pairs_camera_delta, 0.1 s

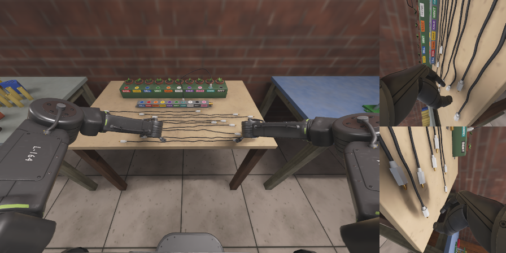R 363 34 723, 68 50 53, 0 -73 68, 14, tips 13 21 104, 13 58 106, 5 37 63, -9 34 56, -18 33 50. L -260 33 724, -68 50 53, 0 73 -68, 14, tips 13 -21 104, 13 -58 105, 5 -36 62, -9 -34 55, -18 -33 50. Base. Camera 1407, 0 -68 -73

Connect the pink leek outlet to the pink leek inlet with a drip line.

R: position x=+0 y=+9 z=+17 rotation rx=+0.4 ry=+1.2 rz=-1.7 thumb thumb_x=+0 thumb_y=-1 thumb_z=+0 index index_x=+0 index_y=+0 index_z=+0 middle middle_x=+0 middle_y=+0 middle_z=+0 ring ring_x=+0 ring_y=+0 ring_z=+0 little little_x=+1 little_y=+0 little_z=-1 | L: position x=+1 y=+9 z=+17 rotation rx=+0.3 ry=-0.7 rz=+1.4 thumb thumb_x=+0 thumb_y=+0 thumb_z=+0 index index_x=+0 index_y=-1 index_z=+0 middle middle_x=+0 middle_y=-1 middle_z=-1 ring ring_x=+0 ring_y=+0 ring_z=+0 little little_x=+0 little_y=+0 little_z=+0 | base forward=+0 left=+0 turn_left=+0.0
